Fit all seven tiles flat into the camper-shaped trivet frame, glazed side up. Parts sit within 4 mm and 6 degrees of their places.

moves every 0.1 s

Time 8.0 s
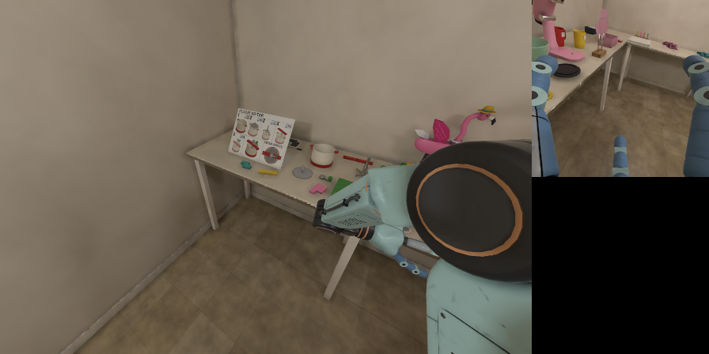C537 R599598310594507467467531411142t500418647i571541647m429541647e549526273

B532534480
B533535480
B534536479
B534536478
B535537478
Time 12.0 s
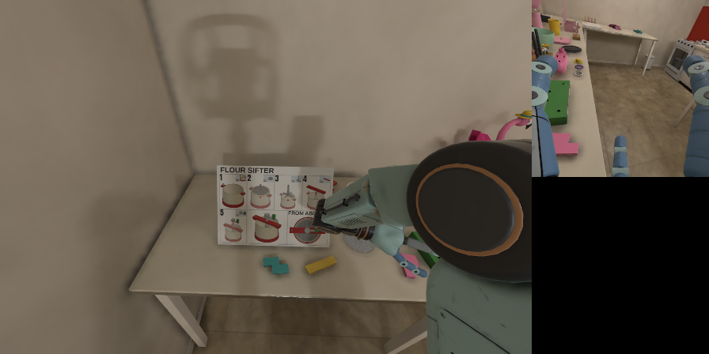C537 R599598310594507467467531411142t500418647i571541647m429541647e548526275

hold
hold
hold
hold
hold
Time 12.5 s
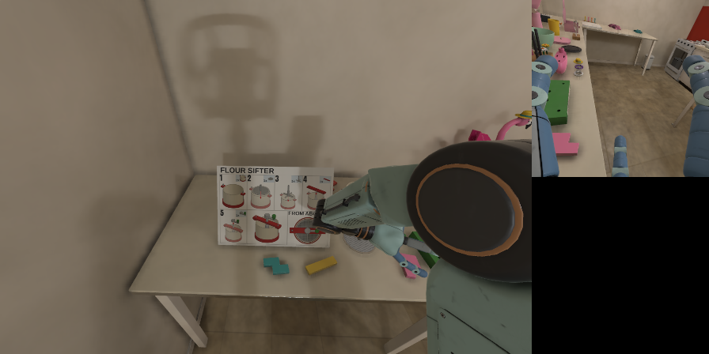C537 R599598310594507467467531411142t500418647i571541647m429541647e548526275

R497506500501499504500t500504500i496498500m504498500
R495512500501498509500t500512500i490494500m510494500
R490520500502496515500i490494500m510494500
R483528501504494521500t500509499i491495499m509495499
R476533502505493525500t500506500i491495500m509495500
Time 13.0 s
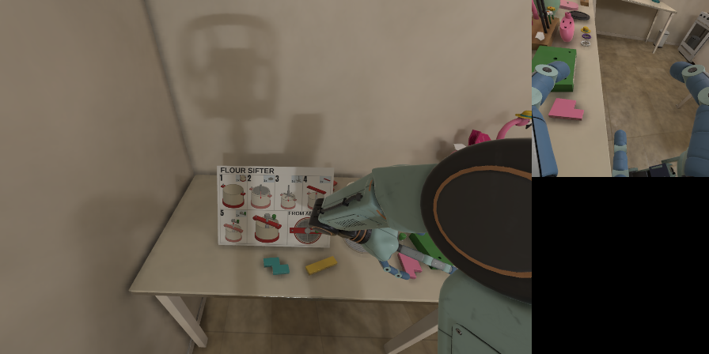C537 R594608310592528473466527410122t500431647i559534647m441534647e547524270

R470536503506492528500t500506500i490495500m510495500
R464535505507492529500t500506500i490494500m510494500
R461531505507492528500t500507500i490494500m510494500
R457528506507492527500t500507500i490494500m510494500
R456524506507492526500t500508500i490494500m510494500
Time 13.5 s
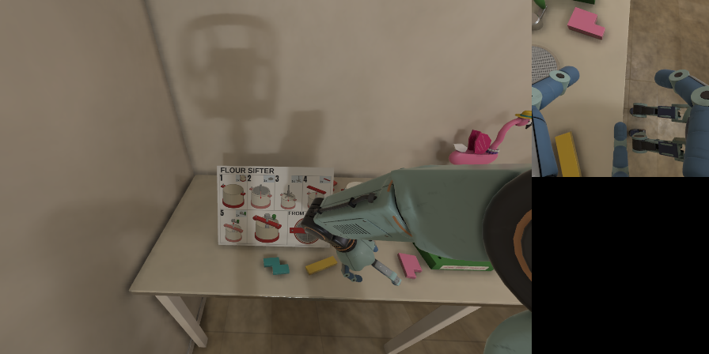C537 R571628313566575494468520407089t500442647i543525647m457525647e547519260

R454519506508493525500t500508500i490494500m510494500
R452516506509493525500t500509500i490494500m510494500
R451512507509493524500t500509500i495497500m505497500
R449509507509494524500t500511500i495497500m505497500
R449506507510495524500t500512500i496498500m504498500
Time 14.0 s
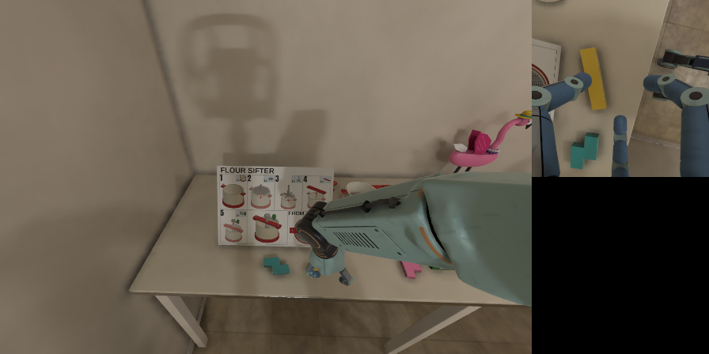C537 R543636317527595514470522407062t500457647i532519647m468519647e548515251

R450503507511495523500t500503500i495497499m505497499
R449499508512496524500t500513496i481489493m519489493
R451498507511498524500t500504499i495497499m505497499
R455500506510501522500t500514497i488493496m512493496
R464503505508504519500t500498502i510506503m490506503
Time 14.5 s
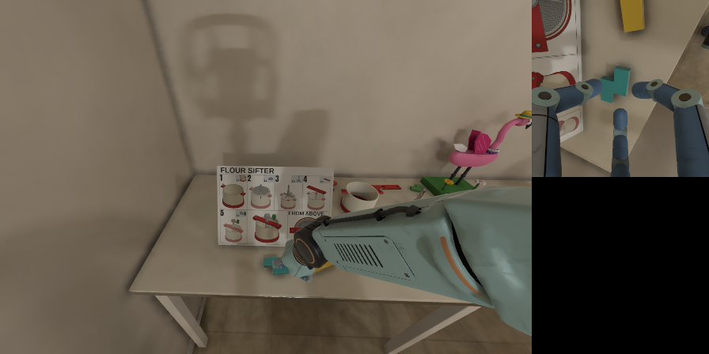C537 R518636321490594532464527411037t500469645i521512644m479512644e549514246

R478506503505505513500
R490508500502504507500i510506503m490506503
R496506499500502504500
hold
hold
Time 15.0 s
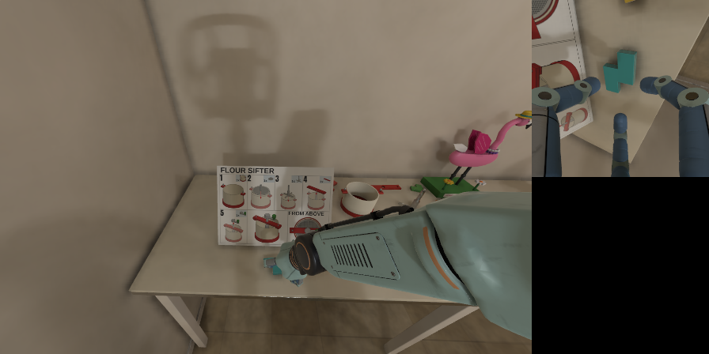C537 R512638322479590537456525414053t500466647i529517647m470517647e548515248

hold
R498505502493500497500
R496510506486500495500
R495515511481500492500
R495518511479500490500
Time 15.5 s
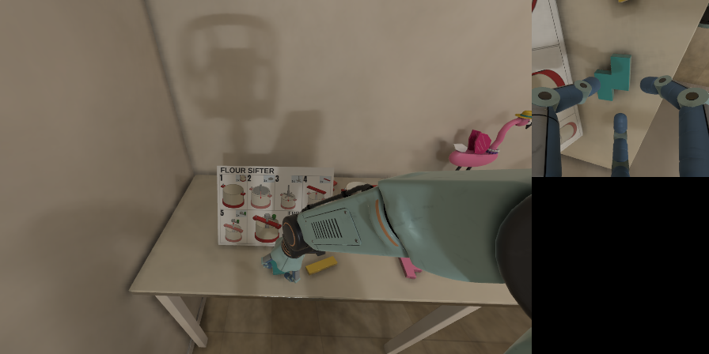C537 R510644325488598516457510410053t500466647i530517647m470517647e545518257

R496520509481500489500
R497520507487500490500
R498518504493500493500
R499514501
R500507500
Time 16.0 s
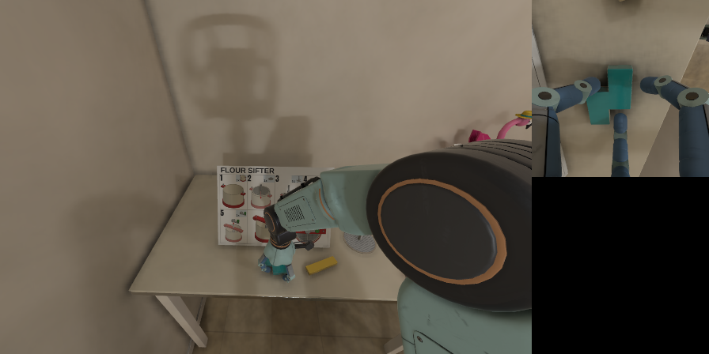C537 R509653326500600500458500409053t500466647i530517647m470517647e537526273

hold
R500500500
hold
Rt500505500i496497500m504497500
R500501499
R500502499t500505500i495497500m505497500
R500502499500499500500t500505500i495498500m505498500
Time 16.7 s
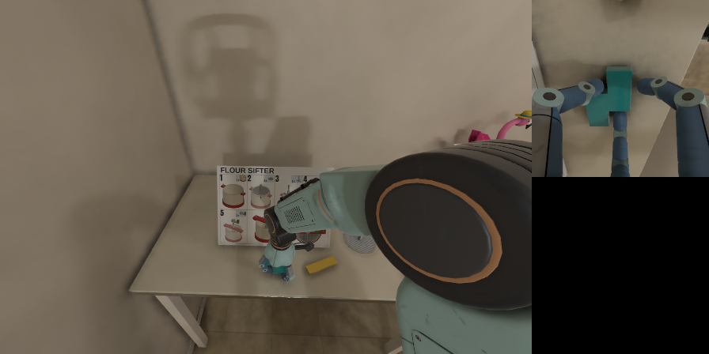C537 R509653326500600500458500409044t500470647i526515647m474515647e537527273

Rt500505500i495498500m505498500
Rt500499500i495497500m505497500
Rt500498500i496497500m500499500
Ri495497500
Ri495497500
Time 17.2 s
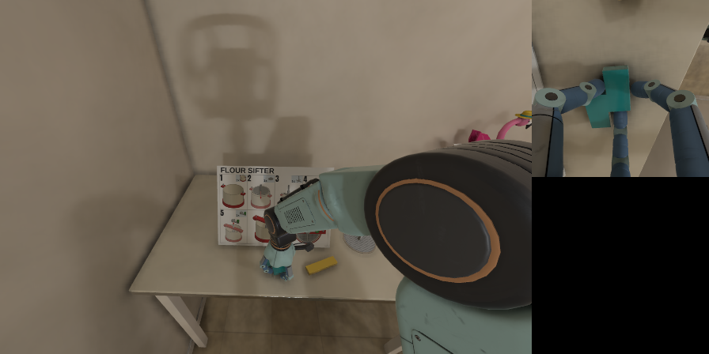C537 R509654326500600500459500409036t500471647i519511647m477513647e537527273

Ri495497500m499501500
Rt500501499i499499499m502499499
Rt500505498i495497497m506497497
Rt500507498i494496496m508495497
hold
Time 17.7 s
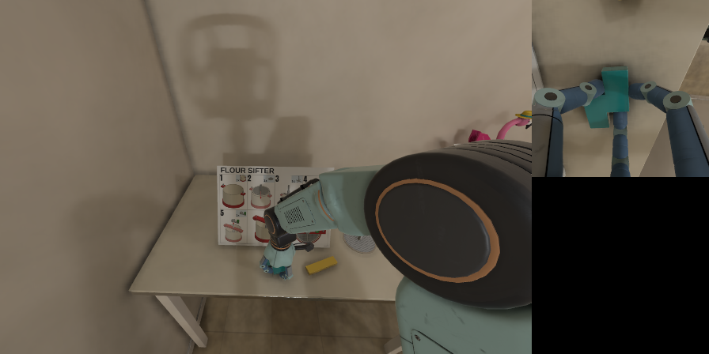C537 R509654326500600500459500409031t500472646i516509646m479512646e537527273

hold
hold
R500496500t500506498i494496497
R500492500m507496497
R500486500
R500479500t500507498
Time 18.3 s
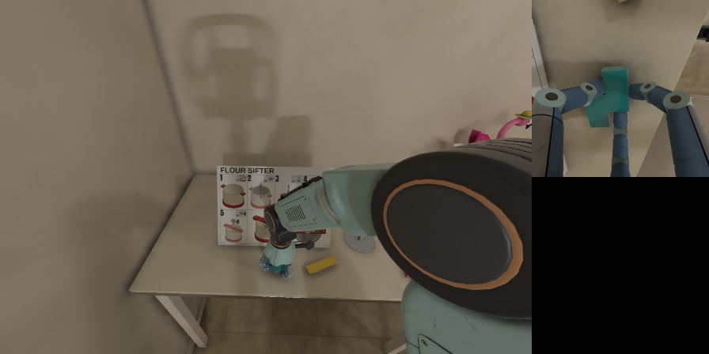C537 R509650326500600500459500409031t500472646i516509646m479512646e537525271

R500466500i493496497m508495497
R500455500t500508498i492495497
R500446500i492495496
R500443499t500508497
R500442500m509494496
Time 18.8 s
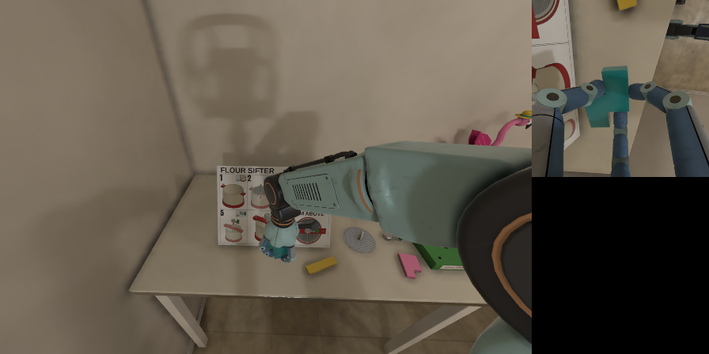C537 R509626326500600500459500409030t500473647i515509646m479512646e543518259

R500441500
R500443500
R500442500
R500443500
R500442500500500500500
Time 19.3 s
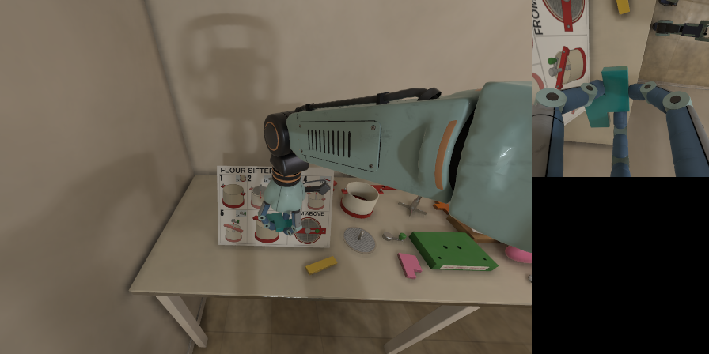C537 R509593326500600500458500409030t500473646i515509646m479512646e547515249

R504443503502500501500
R510446507505501502500
R521457517511502507500
R532469527517502510500i493494496
R540482532520503507500
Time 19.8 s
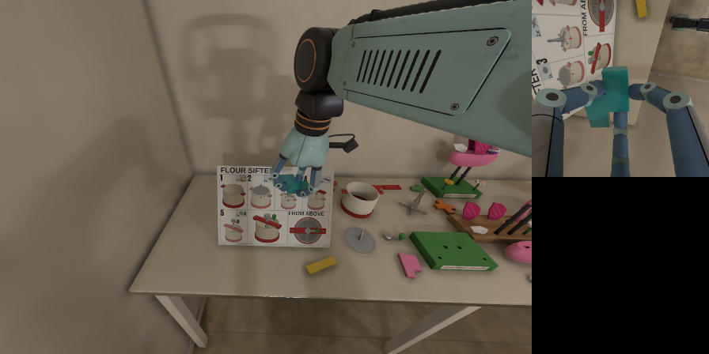C537 R518567334491598516456511411030t500473646i515509646m479512646e551513241

R543493535521504502500
R542500538517505499500
R542503538512505497500
R540506536506504495500
R535507532503504495500
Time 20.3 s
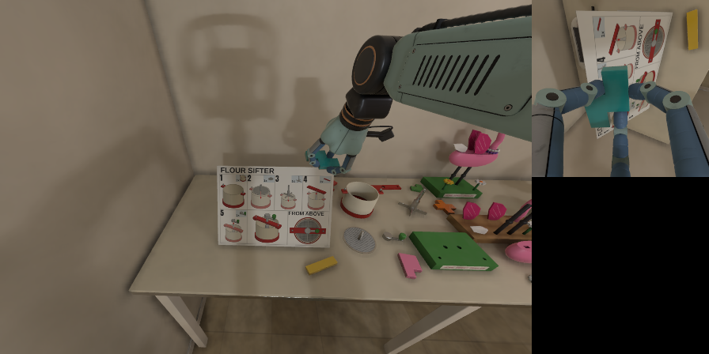C537 R541566354494591541450533420030t500473646i516509646m479512646e551513241

R525506524501503496500
R516504515501502498500
R508502507
R502501502
hold
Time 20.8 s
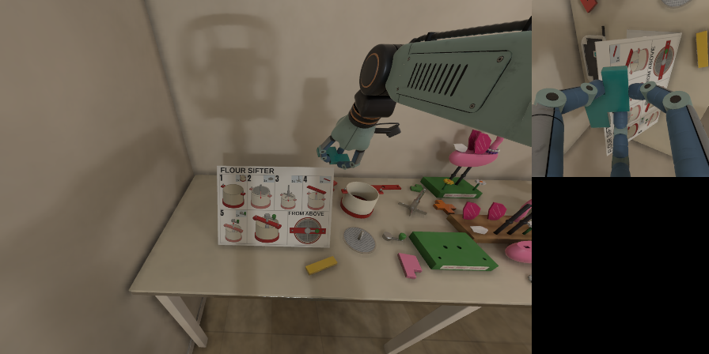C537 R549568362498591542449536422030t500473646i516509646m479512646e551514248

hold
Ri493495497m508493497
B502502500
B506507500
B510512500
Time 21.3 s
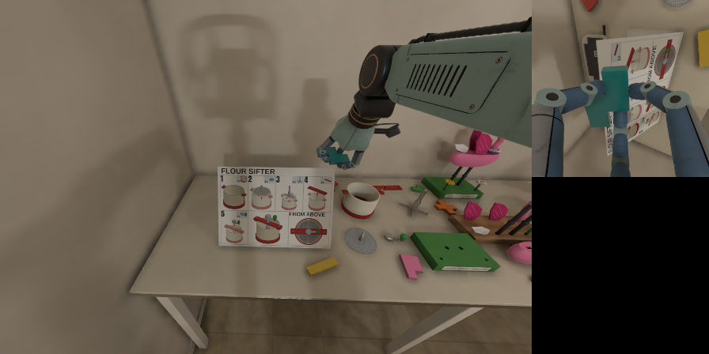C537 R549568362498590543449536422030t500473646i516509646m479512646e552514247

B515517500
B519521500
B522524500
B524528500
B527531500
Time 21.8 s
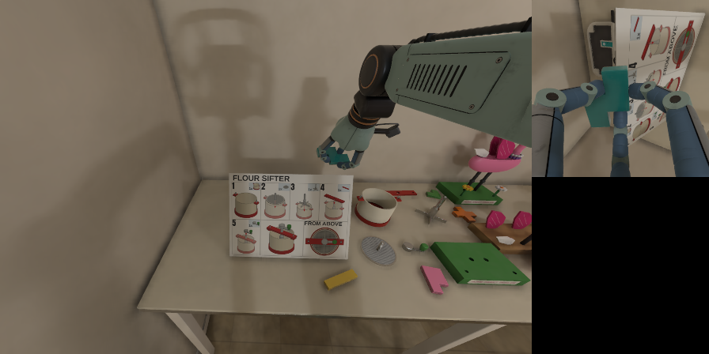C537 R549568362499591542449536422030t500473646i516509646m479512646e553514246

B530533500
B532535500
B532536500
B533538500
B532537500
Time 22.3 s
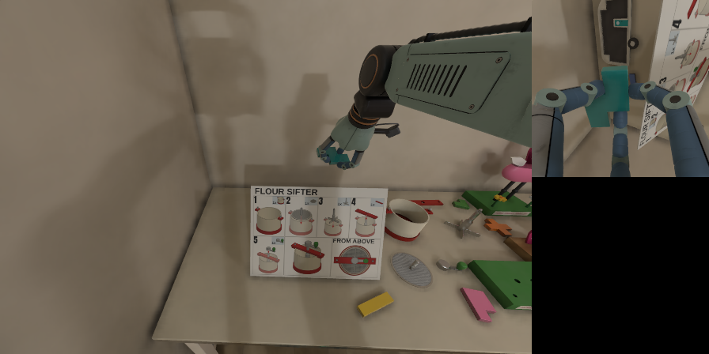C537 R549568362499591542449536422030t500473646i516509646m479512646e554514246

B532536500
B531535500
B529533500
B527530500
B524527499
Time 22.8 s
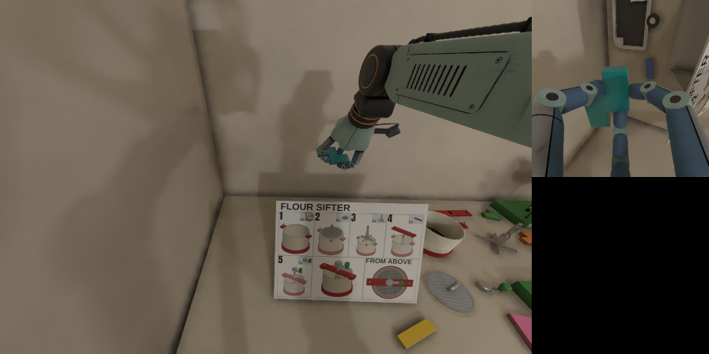C537 R549568362499591542449536422030t500473646i516509646m479512646e552514247

B521524499
B518520500
B514515501
B510511500
B505506500
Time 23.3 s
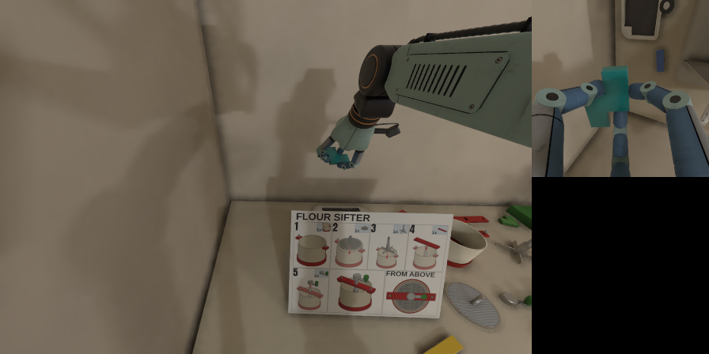C537 R549568362499591542449536422030t500473646i516509646m479512646e552514247

hold
hold
hold
hold
hold
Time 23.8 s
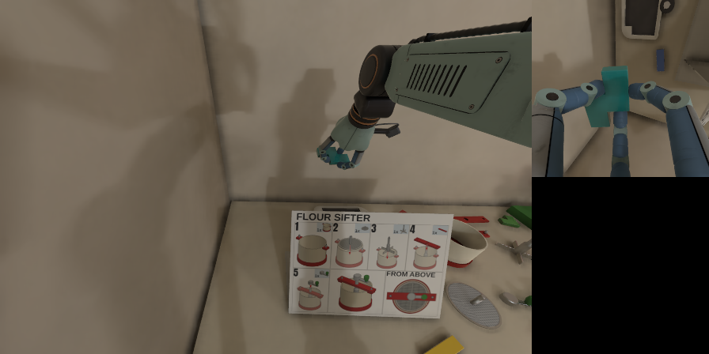C537 R549568362499591542449536422030t500473646i516509646m479512646e551514248

R503508503498500500500
R507518506495501499500
R511531511491501499500
R514542515488501499500
R516550518487501499500
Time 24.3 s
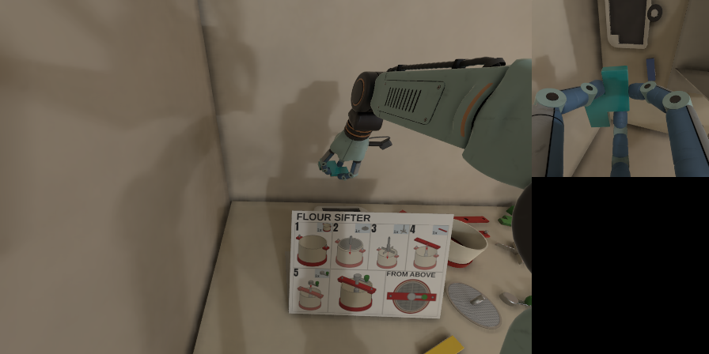C537 R554584367500596528448524418030t500473646i516509646m479512646e552518259

R518553519486502499500
R519555519487502500500
R519555519489502500500
R520554519491502500500
R521554520493501501500
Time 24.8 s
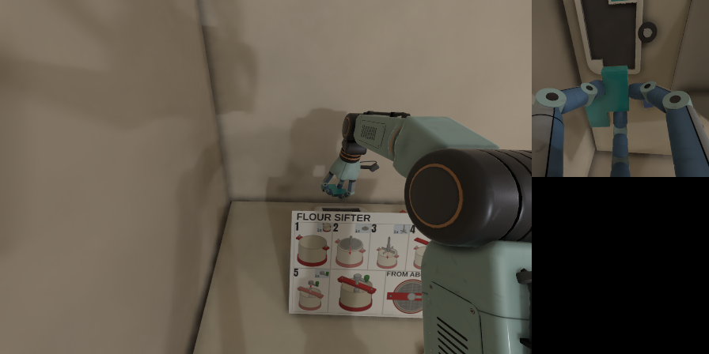C537 R565615376501600506445505417030t500473646i516509646m479512646e556534285

R522554520495501501500
R521553520497502500500
R518550517498502500500
R514547514498501500500
R508535508
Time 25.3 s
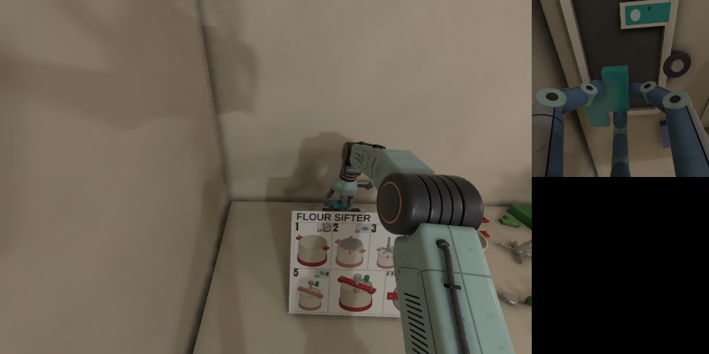C537 R575642385500600499443499418030t500473646i516509646m479512646e562554301

R503523503
R501511500
hold
hold
hold
R500504499501501501500
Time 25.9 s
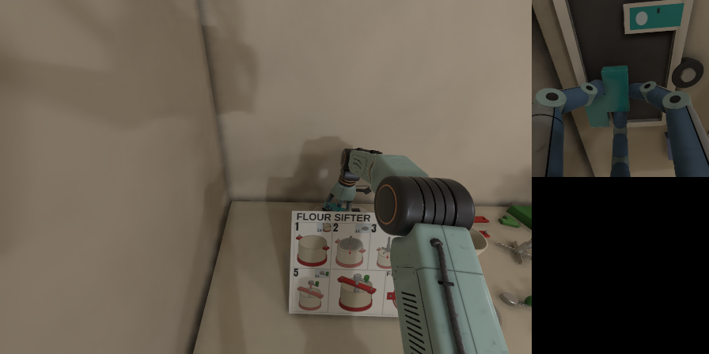C537 R575646385500600500443500418030t500473646i516509646m479512646e562556303

R501508499
R502508499
R501507500
R500507500
R499506500
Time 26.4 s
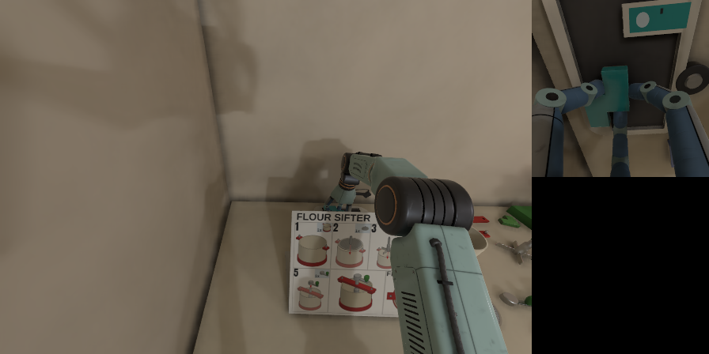C537 R576651385499600501442500418030t500473646i516509646m479512646e563557304

R498505502
R497503503
R498502502
hold
hold
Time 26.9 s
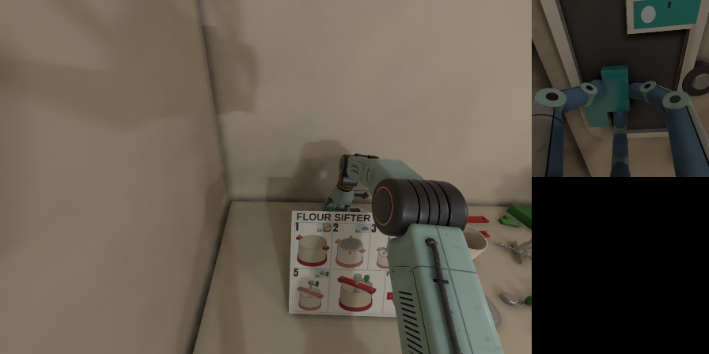C537 R575652386499600501442500418030t500473646i516509646m479512646e562559305

hold
Rt500504499i497498499m504497498
Rt500501500i499500500m501500500
Rt500498500i502501500m498501500
Rt500496500i504502500m496502500
Rt500493500i511506500m493504500
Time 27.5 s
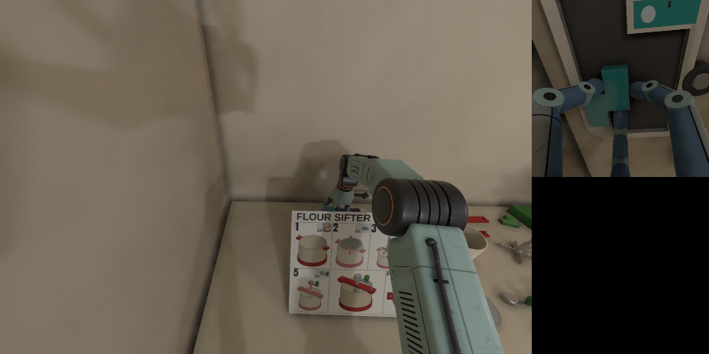C537 R575652386499600501442500418037t500469647i519510647m477513647e562559305

Rt500494500i510506500m494503500
Rt500499500
Rt500502500m499501500
Rt500503500
hold
hold
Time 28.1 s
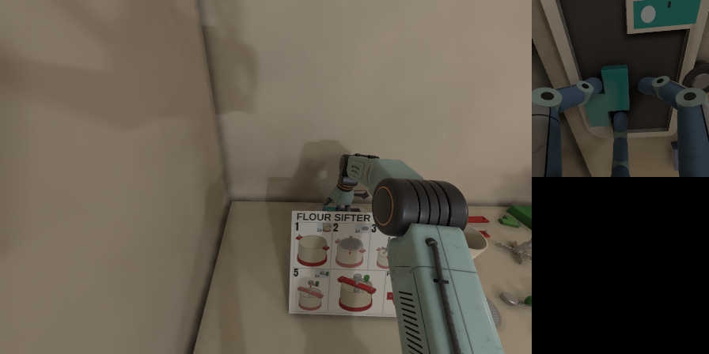C537 R575652386499600501442500418048t500468647i528516647m472516647e562559305

R500494500t500494500i505503500m495503500
R501487500501500500500t500484500i514508500m486508500
R505481498503501499500m487507500
R513478494506502498500
R526476488511503495500
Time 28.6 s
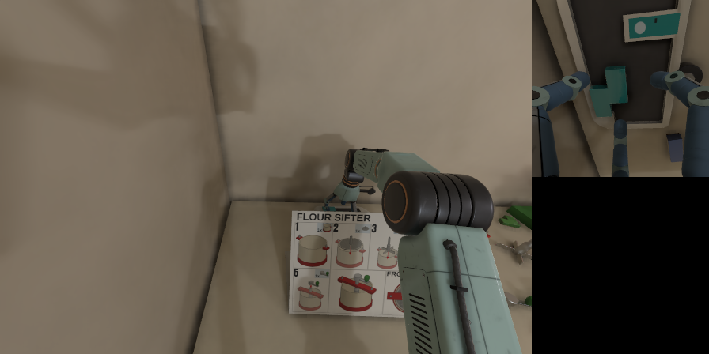C537 R579644384502600508441507420078t500452647i541523647m459523647e563552300

R538476484515505493500
R546476480516507493500
R549477479514508493500
R550476480510510495500
R550475480506512497500
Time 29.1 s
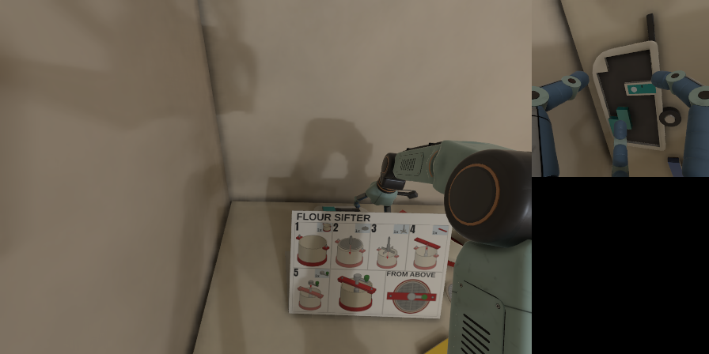C537 R605630375516594530432532434080t500452647i541524647m459524647e567534283

R548476479503513498500
R548475478501514499500
R547477476499515500500
R547478473498517501500
R546481469498518501500
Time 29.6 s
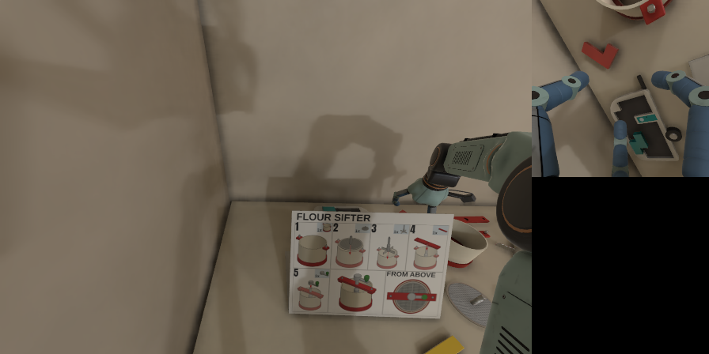C537 R629619362523594526417533454080t500452647i541524647m459524647e573530275

R543486466498518501500
R540492460499518501500
R537499456501518500500
R532505452502517499500
R529509450503517498500
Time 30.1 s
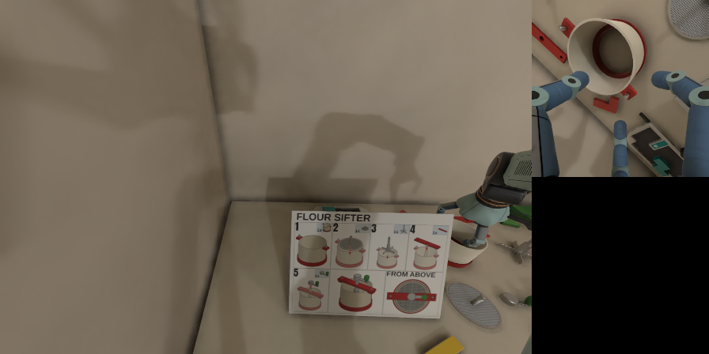C537 R652616337530594518406532487080t500452647i541524647m459524647e577526268

R525513450503516498500
R523516449503516498500
R522518449503515497500
R521519449503515497500
R520520449502515498500
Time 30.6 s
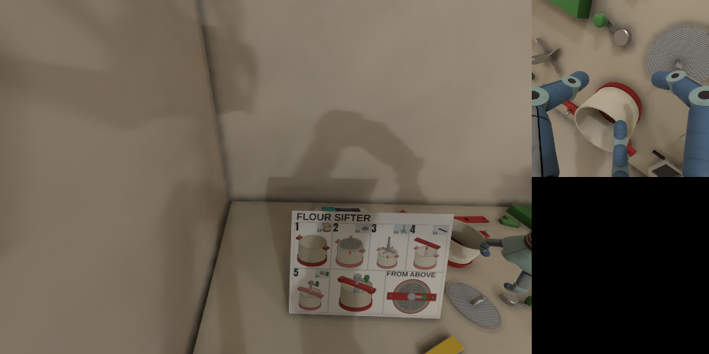C537 R664625309538591515408536517080t500452647i541524647m459524647e578522260

R520520450502514498500
R521521449502515498500
R521520451501515498500
R519519455501513499500
R517517461501512499500
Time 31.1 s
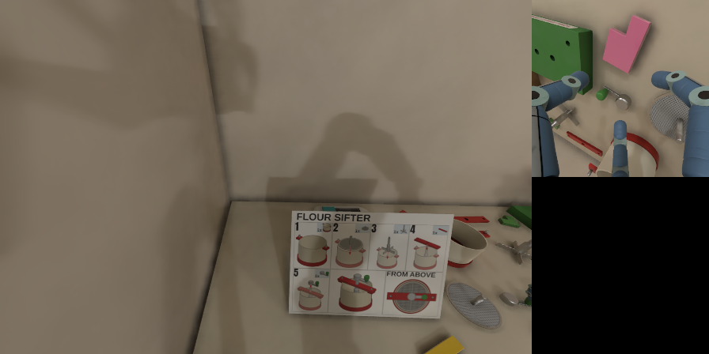C537 R675636283543590507417537542080t500452647i541524647m459524647e584523256

R513514471500509499500
R508509482500506500500
R504505492500503500500
hold
R500500500
